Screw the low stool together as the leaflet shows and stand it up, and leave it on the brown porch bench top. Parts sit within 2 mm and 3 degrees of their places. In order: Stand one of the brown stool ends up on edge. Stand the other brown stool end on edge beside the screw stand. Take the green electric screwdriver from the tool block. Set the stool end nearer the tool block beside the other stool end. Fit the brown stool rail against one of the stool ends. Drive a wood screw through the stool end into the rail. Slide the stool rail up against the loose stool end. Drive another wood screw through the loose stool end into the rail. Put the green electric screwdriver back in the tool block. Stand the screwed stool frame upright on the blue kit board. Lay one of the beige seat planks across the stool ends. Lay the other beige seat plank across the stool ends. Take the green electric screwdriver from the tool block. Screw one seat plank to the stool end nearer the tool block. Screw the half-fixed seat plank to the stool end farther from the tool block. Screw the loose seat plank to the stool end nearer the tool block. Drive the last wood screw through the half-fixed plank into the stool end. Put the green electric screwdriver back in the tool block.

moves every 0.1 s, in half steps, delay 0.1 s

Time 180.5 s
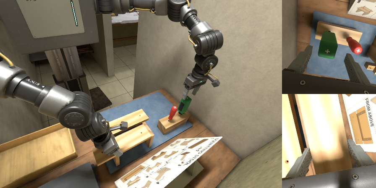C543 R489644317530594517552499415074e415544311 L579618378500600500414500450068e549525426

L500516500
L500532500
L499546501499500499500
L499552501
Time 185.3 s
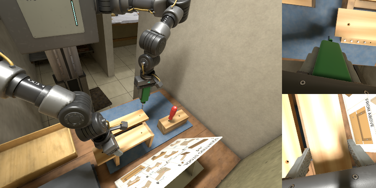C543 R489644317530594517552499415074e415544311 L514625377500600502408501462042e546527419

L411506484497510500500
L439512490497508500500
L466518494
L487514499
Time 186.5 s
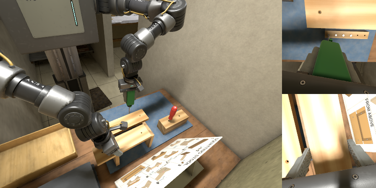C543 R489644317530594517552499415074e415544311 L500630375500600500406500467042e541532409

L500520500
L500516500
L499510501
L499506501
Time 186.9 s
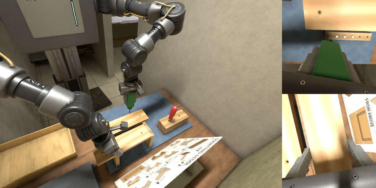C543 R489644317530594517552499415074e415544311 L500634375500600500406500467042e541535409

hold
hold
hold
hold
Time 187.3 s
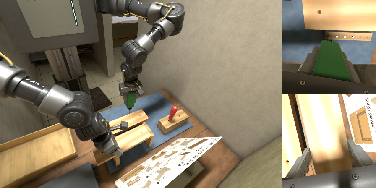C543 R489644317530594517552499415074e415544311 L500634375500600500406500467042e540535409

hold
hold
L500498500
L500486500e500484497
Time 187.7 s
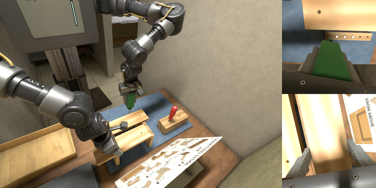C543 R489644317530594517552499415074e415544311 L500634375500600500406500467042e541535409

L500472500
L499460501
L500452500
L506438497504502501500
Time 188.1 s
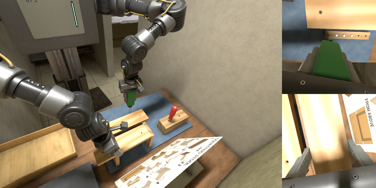C543 R489644317530594517552499415074e415544311 L500628375500600500406500466042e541530409

L516424493510504504500
L530414487517504506500e496430504
L542410480521506507500e480414492
L549412470520506506500e472410486
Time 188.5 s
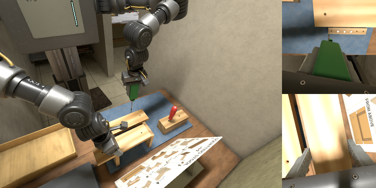C543 R489644317530594517552499415074e415544311 L506612373497599510405500470042e540516410

L551416460517504503500e466426480
L554426446e460434475
L554438432500500500500e460448472
L552458417489498497500e467470473
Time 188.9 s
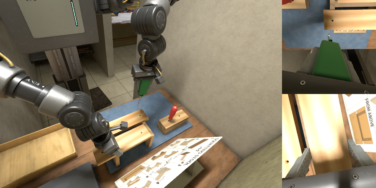C543 R489644317530594517552499415074e415544311 L517597362495598517404500471042e532503405

L549472408482496493500
L544486408477494492500
L534498418479494493500
L523512443483496494500
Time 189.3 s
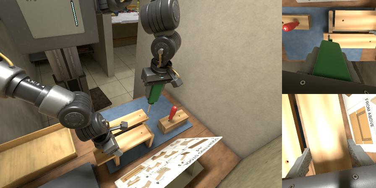C543 R489644317530594517552499415074e415544311 L526593344498600504405500468042e528502400

L511518469490498496500
L504514487
hold
hold
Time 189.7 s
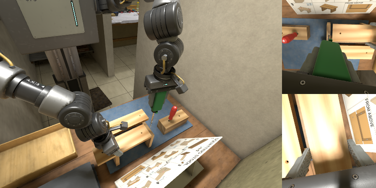C543 R489644317530594517552499415074e415544311 L528596340500600500406500467042e528505398

hold
hold
hold
R513500510
R527500518
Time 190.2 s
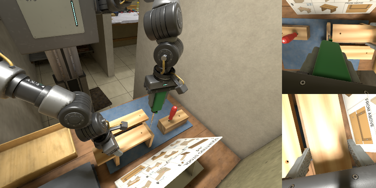C543 R490644317530594517552499415074e416544312 L528596340500600500406500467042e528505398

R541500527
R545502528 L500498503
R538504527
R527504518
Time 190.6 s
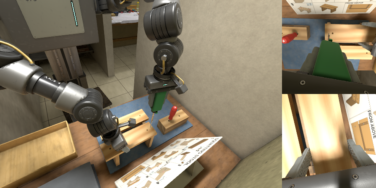C543 R498645323530594518552500415074e423547319 L528597340500600500406500467042e528505398

R514500508
hold
hold
hold
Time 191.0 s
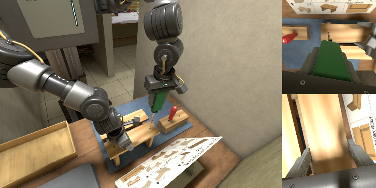C543 R500645324530594517552499415074e425548321 L528597340500600500406500467042e528505398

hold
R499504501 L501496504
R499506501 L501498504
L500508503
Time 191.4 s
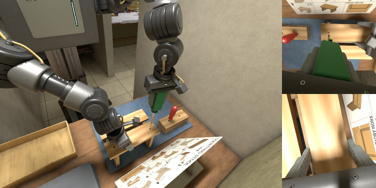C543 R500646324530594517552499415074e425548321 L528597340500600500406500467042e528505399

L499518501
R499502501 L500520500
L500516500
L499514501
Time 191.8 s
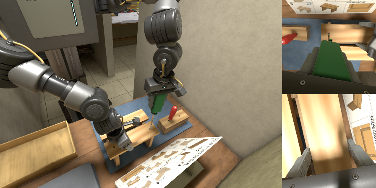C543 R500646324530594517552499415074e425548321 L528600340500600500406500467042e529508398

L499512501
L500512500
L500512500
L500512500
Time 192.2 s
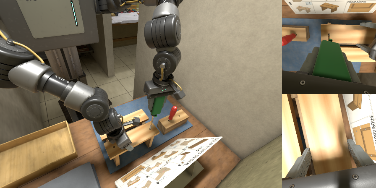C543 R500646324530594517552499415074e425548321 L528604340500600500406500467042e529510398

L499512501
hold
hold
hold
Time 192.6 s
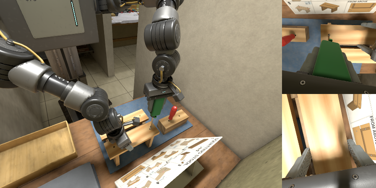C543 R500646324530594517552499414074e425548321 L528605341500600500406500467042e529511398

hold
R500504500 L501506499
R503504500 L503514497
R504506499 L503520497
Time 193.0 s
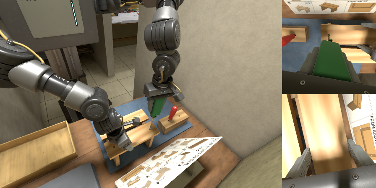C543 R500646324530594517552499414074e425548322 L528605340500600500406500467042e529511397

L503524497
L503526497
hold
hold
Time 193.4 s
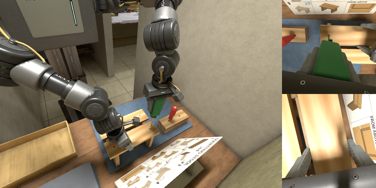C543 R500646324530594517552499415074e425549322 L528605340500600500406500467042e529512397

R504506496
hold
Re499512499
L504524499
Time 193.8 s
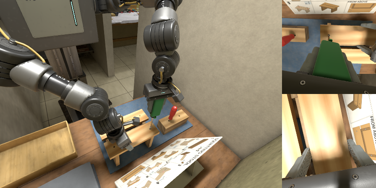C543 R500646324530594517552499415074e425549322 L528606340500600500406500466042e529512397

hold
hold
L504522499
L504522499
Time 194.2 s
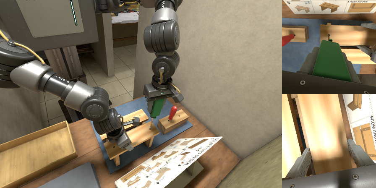C543 R500646324530594517552499415074e425550322 L528606340500600500406500466042e529512397

hold
hold
hold
hold
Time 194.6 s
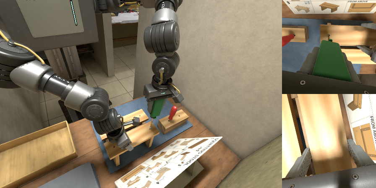C543 R500646324530594517552499415074e425550322 L528606340500600500406500466042e529512397

L504522499
L506524497
L506526497
hold
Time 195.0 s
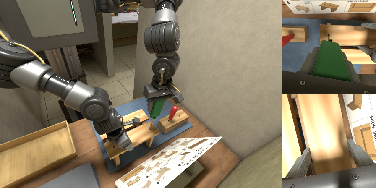C543 R500646324530594517552499415074e425550322 L528607340500600500406500466042e529513396

L504526499
hold
L504526499
hold
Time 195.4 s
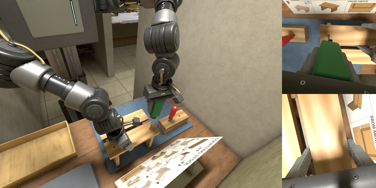C543 R500646324530594517552499415074e425550322 L528607340500600500406500466042e529513396

L506526497
hold
L504526499
hold
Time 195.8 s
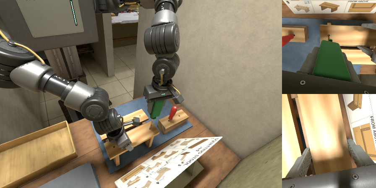C543 R500646324530594517552499415074e425550322 L528607340500600500406500466042e529513396

L506526500
hold
L506526497
hold
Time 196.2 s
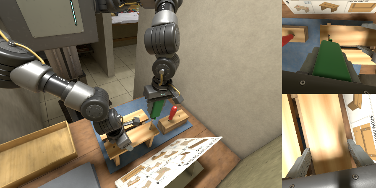C543 R500646324530594517552499415074e425550322 L528608340500600500406500466042e529513396

L504526499
hold
hold
L506526497
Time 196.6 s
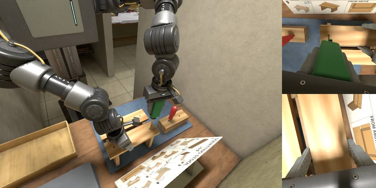C543 R500646324530594517552499415074e425550322 L528608340500600500406500466042e529513396

hold
L504526499
hold
hold
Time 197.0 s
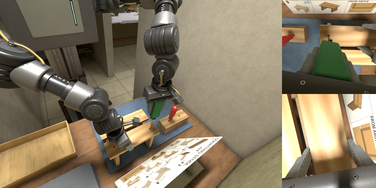C543 R500646324530594517552499415074e425550322 L528608340500600500406500466042e529514396

L507526499
hold
L504526499
L504526499
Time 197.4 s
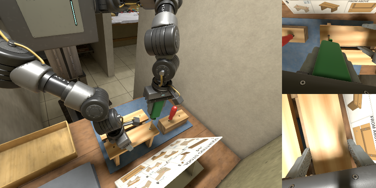C543 R500646324530594517552499415074e425550322 L528608340500600500406500466042e529514396

hold
hold
L506526497
hold
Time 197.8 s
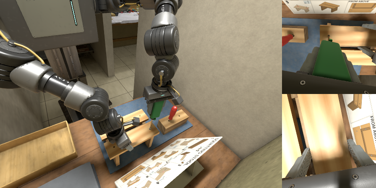C543 R500646324530594517552499415074e425550322 L528609340500600500406500466042e529514396

L504526499
hold
L506526500
hold
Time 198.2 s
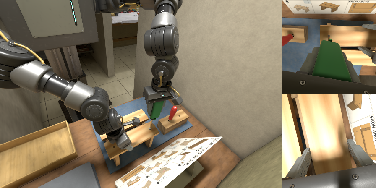C543 R500646324530594517552499415074e425550322 L528609340500600500406500465042e529514396

L506526497
L504528499
hold
hold
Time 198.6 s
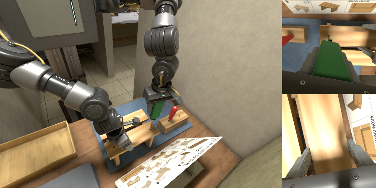C543 R500646324530594517552499415074e425550322 L528609340500600500406500465042e529514396

hold
L507528499
hold
hold
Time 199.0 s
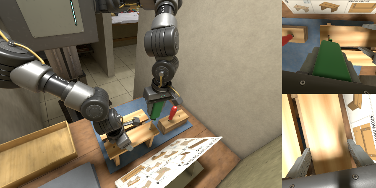C543 R500646324530594517552499415074e425550322 L528609340500600500406500466042e529515396

L504528499
hold
hold
hold
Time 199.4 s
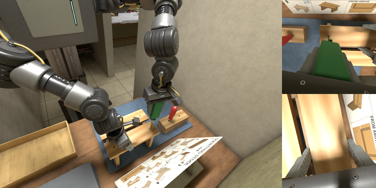C543 R500646324530594517552499415074e425550322 L528610340500600500406500465042e529515396

L504528499
hold
L506530500
hold
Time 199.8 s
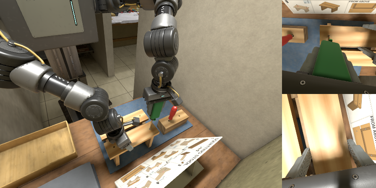C543 R500646324530594517552499414074e425550322 L528610340500600500406500465042e529515396

hold
L506530497
hold
L504530499
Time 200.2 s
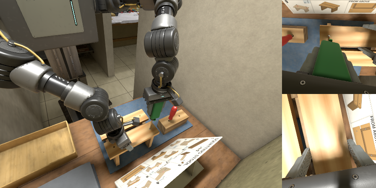C543 R500646324530594517552499414074e425550322 L528610340500600500406500465042e529515396

hold
L506530500
hold
hold
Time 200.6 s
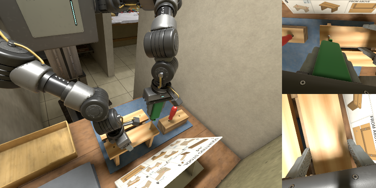C543 R500646324530594517552499414074e425550322 L528610340500600500406500465042e529515396

hold
hold
R506506497500498500500
hold
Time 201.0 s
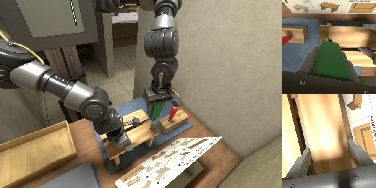C543 R500646324530594517552499415074e425550322 L528610340500600500406500465042e529515396

hold
hold
L506528500
hold
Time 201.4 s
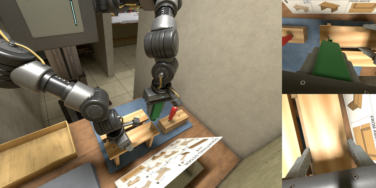C543 R500646324530594518552500415074e425550323 L528611340500600500406500465042e529515396

hold
hold
L504528499
R506504497
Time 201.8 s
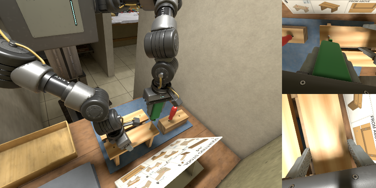C543 R500646324529594518552500415074e425550323 L528611340500600500406500465042e529515396

hold
L506528500
hold
hold
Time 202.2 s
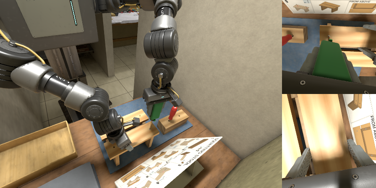C543 R500646324530594518552500415074e425550323 L528611340500600500406500465042e529515396

hold
hold
R507508496
R511510494
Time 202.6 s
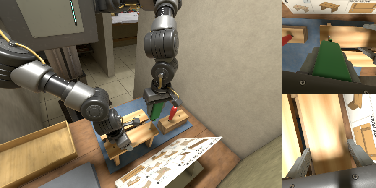C543 R500646324530594518552500415074e425550323 L528611340500600500406500465042e529515396

hold
hold
hold
hold
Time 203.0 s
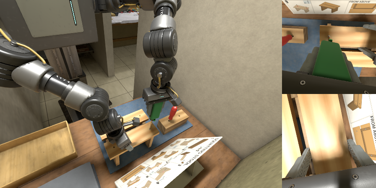C543 R500646324530594518552499415074e426551323 L528611340501600500406500465042e529515396

hold
hold
hold
hold
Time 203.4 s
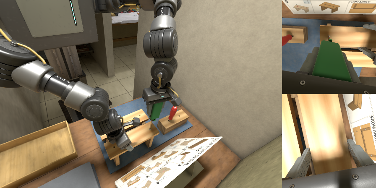C543 R500646324530594518552500415074e426551323 L528611340501600500406500465042e529516396

hold
hold
hold
hold
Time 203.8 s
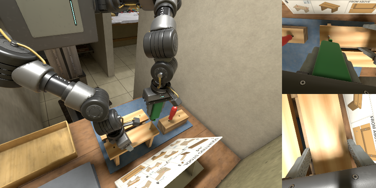C543 R500646324530594518552500415074e426551323 L528611340501600500406500465042e529516396

hold
hold
L506522500
R508508497 L504514501
R507506499 L503508500
